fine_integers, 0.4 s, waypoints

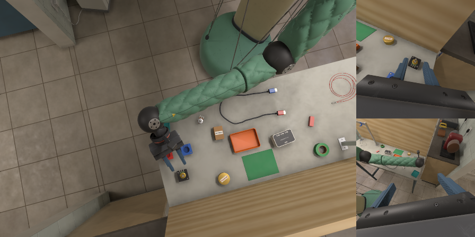R 712 -241 496, 28 74 -61, 95 -13 27, 110. L 918 206 96, 28 78 -55, 94 -34 -1, 39. Camera 875 174 974, -10 -9 -99, -65 76 0
71224,-24113,49597,-17992,-17798,-11255,11000,91791,20639,9633,-19478,-13558,-10377,3887

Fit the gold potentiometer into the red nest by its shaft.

71186,-24086,49646,-17998,-17807,-11266,11000,92879,21547,7632,-19454,-13639,-10324,3887
